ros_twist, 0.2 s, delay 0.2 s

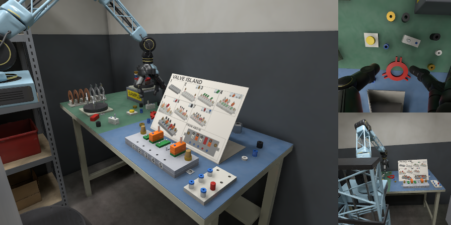R 735 42 125, -2 0 -100, 100 9 -2, 69, tips 0 -47 175, 30 125 157, 0 45 178, -30 122 159. Base. Camera 150 -1007 443, 54 77 -35, 82 -57 0

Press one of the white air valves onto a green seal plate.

twist: {linear: {x: 0.056, y: 0.075, z: -0.082}, angular: {x: 0.01, y: -0.04, z: -0.34}}
gripper: {position: 0.070}
thumb: {thumb_x: 0.000, thumb_y: 0.000, thumb_z: 0.000}
index: {index_x: 0.000, index_y: 0.000, index_z: 0.000}
middle: {middle_x: 0.000, middle_y: 0.000, middle_z: 0.000}
ring: {ring_x: 0.000, ring_y: 0.000, ring_z: 0.000}
cmd_vel: {linear: {x: 0.000, y: 0.000}, angular: {z: 0.00}}
